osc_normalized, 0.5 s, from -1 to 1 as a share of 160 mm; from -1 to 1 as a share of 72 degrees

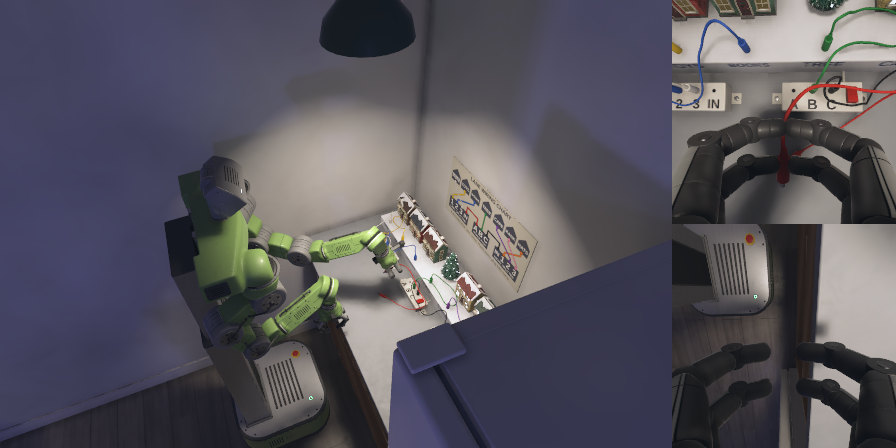R 292 -158 48, 0 0 -100, 100 0 0, 20, tips 19 -18 131, 18 18 131, -18 19 131, -18 -19 131. L 604 -67 150, 39 5 -92, -2 -100 -6, 0, tips 18 7 131, 18 -5 131, -18 -11 129, -18 11 129. Base. Camera 77 -1041 1532, 21 67 -71, 93 -36 -7

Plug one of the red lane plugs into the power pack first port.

[0.000, -0.002, 0.000, 0.000, 0.000, 0.000, 0.68, 0.000, 0.000, 0.000, 0.000, 0.000, 0.000, 0.000, 0.000, 0.000, 0.000, 0.000, 0.000, 0.287, 0.078, 0.046, 0.014, -0.528, 0.129, 1.00, 0.000, 0.000, 0.000, 0.000, 0.000, 0.000, 0.000, 0.000, 0.000, 0.000, 0.000, 0.000, 0.000, 0.000, 0.000]
